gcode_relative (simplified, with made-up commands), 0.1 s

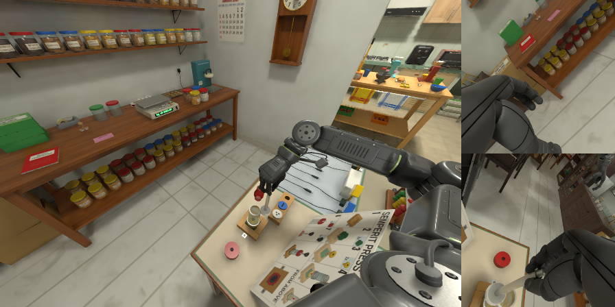R 366 -249 282, -1 0 -100, -15 99 0, 4, tips 12 29 104, 20 45 105, 5 47 106, -8 35 49, -18 34 44. L 366 480 318, 0 0 -100, -91 -41 0, 56, tips 13 -5 105, 20 -73 105, 5 -74 105, -8 -34 55, -18 -33 50. Base. Camera 132 -30 685, 72 -27 -65, -35 -94 0

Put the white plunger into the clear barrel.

T1 G91 G1 X6.0 Y3.6 Z-3.5 A0.1 B0.1 C1.5 S0.0
T1 M100 (thumb) -1.3 0.1 0.0
T1 M100 (middle) 0.0 -1.3 -1.1
T2 G91 G1 X0.0 Y0.0 Z0.0 A0.0 B0.0 C0.0 S56.4
